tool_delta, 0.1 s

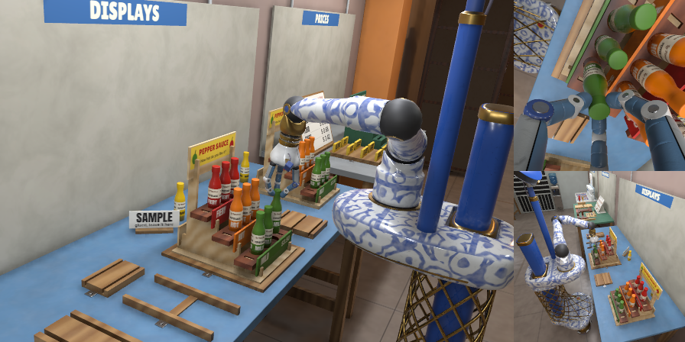R 104 501 1326, -11 99 5, -88 -12 46, 18, tips 0 -18 146, 15 8 146, -14 8 147. Base. Camera 715, 3 32 95, 100 -9 0

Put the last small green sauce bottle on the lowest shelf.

R500500502500500500485t500514493i485490491m514490492
